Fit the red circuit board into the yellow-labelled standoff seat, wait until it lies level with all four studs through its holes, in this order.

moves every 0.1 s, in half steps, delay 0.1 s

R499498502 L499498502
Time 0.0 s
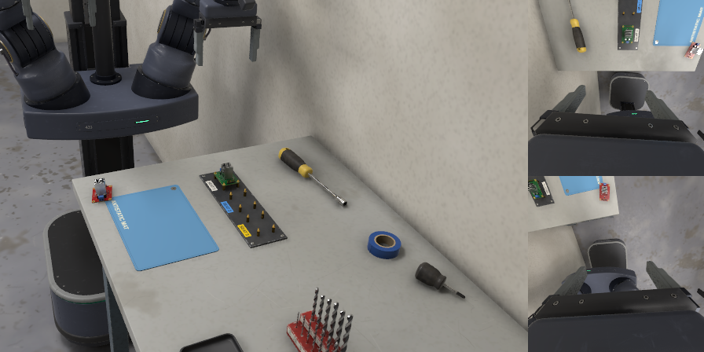C533 R402607548500600500407500463110e337557592 L486622554500600500407500464110e480559633

B502500494
B507500480
B513500463
B518499449
B520499442
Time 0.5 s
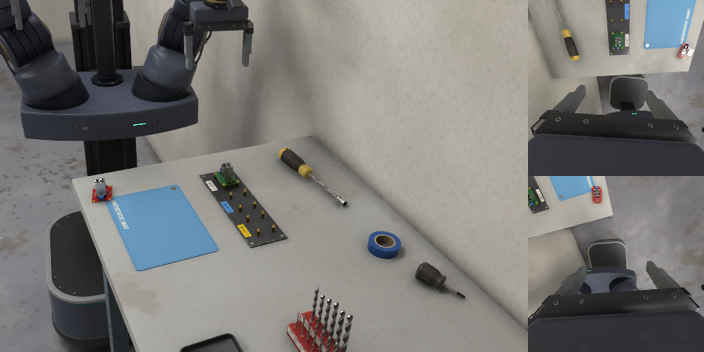C533 R396606545500600500404500471110e336557593 L480622544500600500404500471110e480559625

R497500501 B519499443
B516499451
B511499467
B505500484
hold
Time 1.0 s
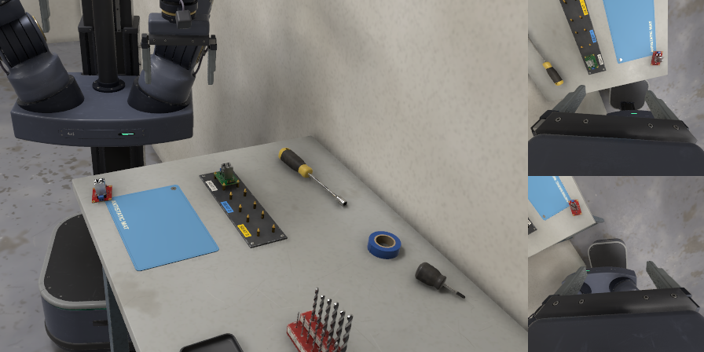C533 R381607538500600500401500488110e330557597 L463622523500600500401500488110e478559601

hold
hold
hold
L490506498500514500495
L479514494502528498486
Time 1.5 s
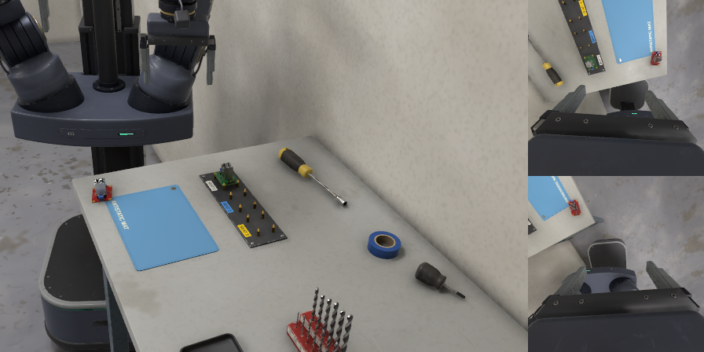C533 R381607539500600500401500488110e330557597 L463623523500600500401500490110e478559600

L467524491503534496500
L460530487500536498478
L456534485502538498500
L454532484502538498487
L454534484500538498500
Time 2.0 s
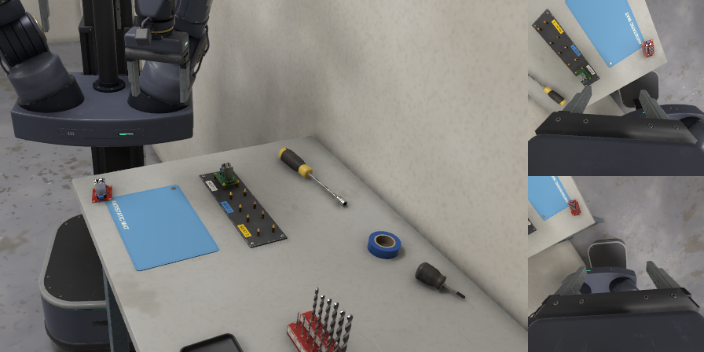C533 R381607539500600500401500488110e330557597 L454630519502600502403502523081e476561594

L456534485500538498492
L460534485502536498500
L456536485502538498491
L458536485500536498500
L458538485500536498491
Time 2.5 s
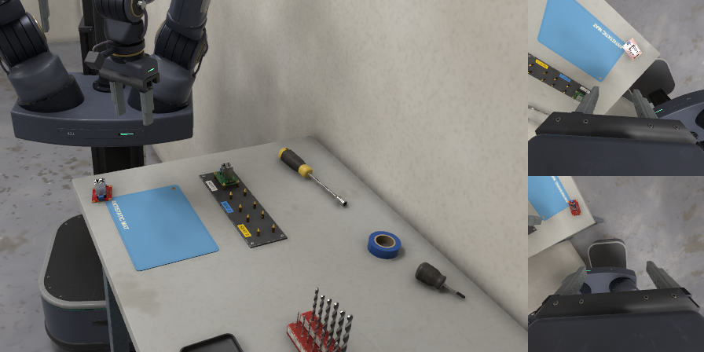C533 R381607539500600500401500488110e330557597 L442640515505600503417503556062e471564583

L458538485502538498500
L460540485502538498500
L462540488502536498500
L463542488500536498500
L467544489500536498500
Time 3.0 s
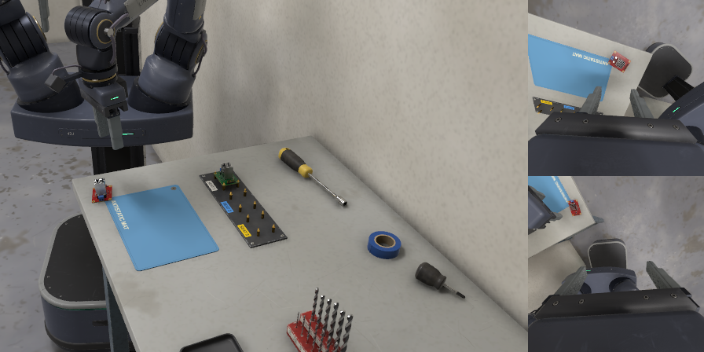C533 R381607539500600500401500488110e330557597 L429653510508600503445502583053e465571571

L469546489502538498500
L477540492502538498500
L487534496500536498500
L492524499500528500500
L496516499500518500500
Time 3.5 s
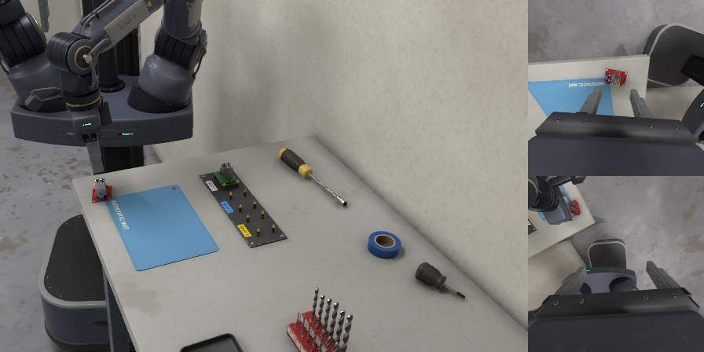C533 R381607539500600500401500488110e330557597 L424663508511599501473502596053e462575565

L500510500500510500500
L502504502500506500500
hold
hold
hold
hold
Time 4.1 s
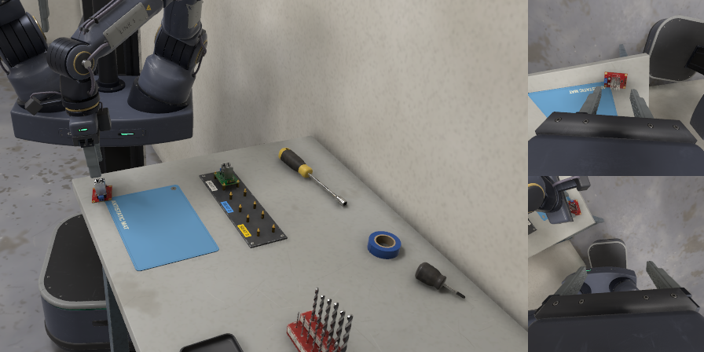C533 R381607539500600500401500488110e330557597 L424665507511599501481501598053e462576564

hold
L502496502
hold
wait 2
L502514500500500500491
L504530499500500500483
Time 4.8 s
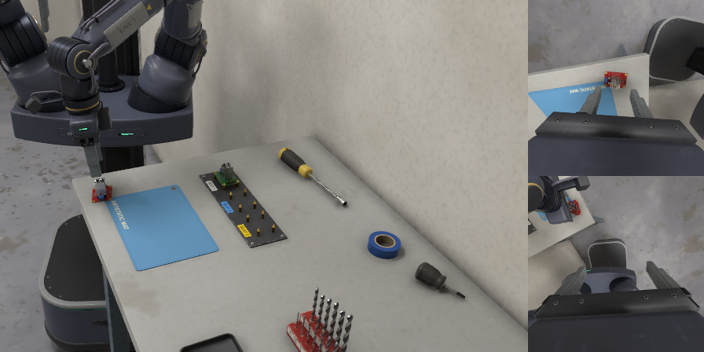C533 R381607539500600500401500488110e330557597 L424665507511599501481502598053e462576564

L506540501
L506540503
L504534503
L504522501500500500500
L502510502
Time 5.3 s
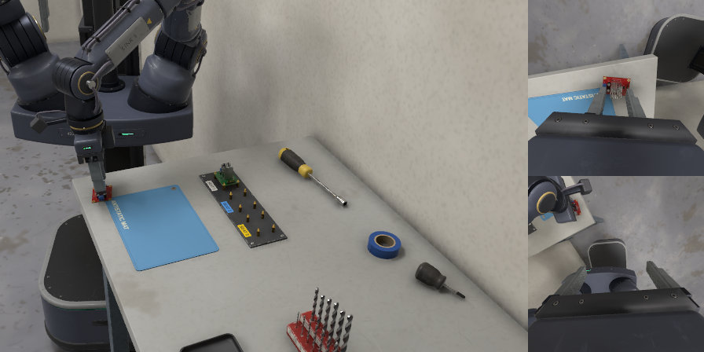C533 R381607539500600500401500488110e330557597 L425675507511599501481501598036e462579561

hold
hold
L502498502500500500479
hold
hold
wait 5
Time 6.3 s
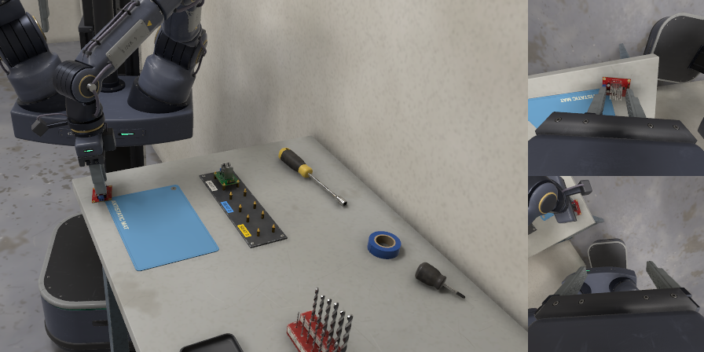C533 R381607539500600500401500488110e330557597 L425676507511599501481501598036e462580561

hold
hold
hold
L500500502500500500493
hold
L500500502500500500504
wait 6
L502480500
L508460499
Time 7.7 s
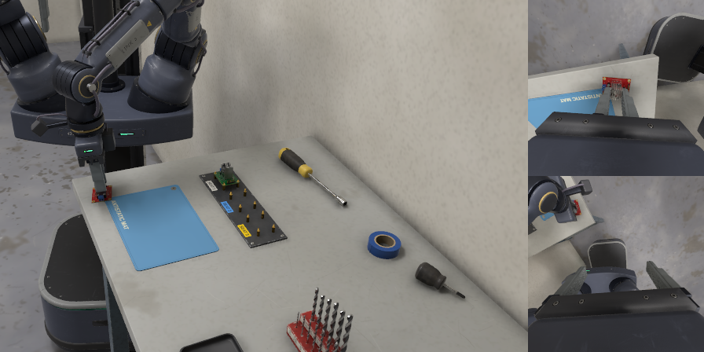C533 R381607539500600500401500488110e330557597 L425676507511599501481501598019e462580560

L534446493500496502500
L563446486499492504500
L584458479499492504500
L593476479500492502500
L595486477500492502500
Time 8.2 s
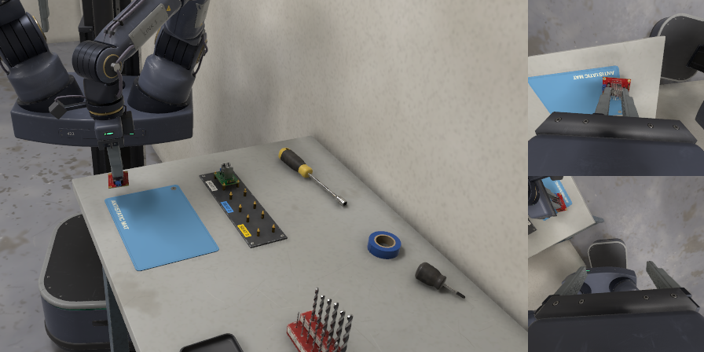C533 R381607539500600500401500488110e330557597 L438664504509600501477501597019e469576566

L597490477498492502500
L599494478497492504500
L599496478499492504500
L599498476500490502500
L595500477498490502500
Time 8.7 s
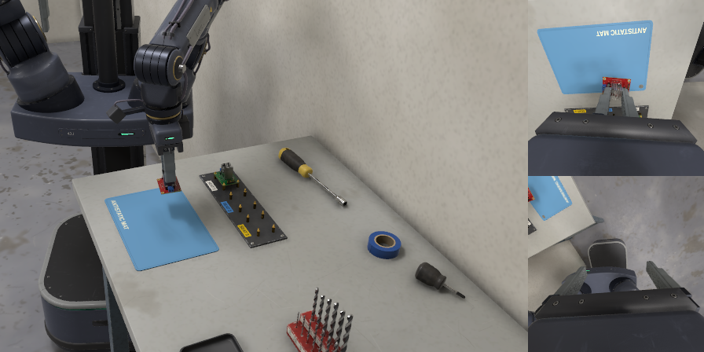C533 R381606539500600500401500488110e330557597 L465662497505600501469500595019e481578569

L595502477498492502500
R499498504 L595504477500492502500
L597506477499492504500
L595506479497492504500
L580506481498492502500
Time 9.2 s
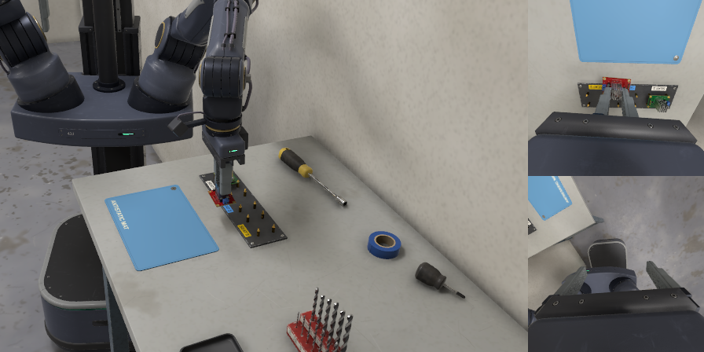C533 R381606539500600500401500488110e330557598 L491663491502600501461500592019e489585566

L561508486500492502500
L542508491
L527506494498496500500
L512504498498498500500
L504502501
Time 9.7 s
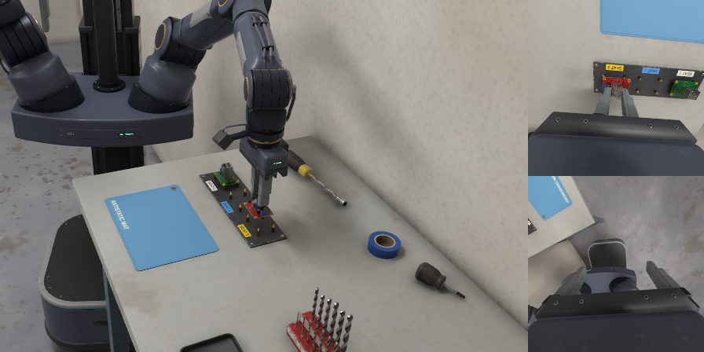C533 R381606539500600500401500488110e330557598 L507665487500600500456500590019e494592563

L500500500
hold
hold
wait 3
L498496502
hold
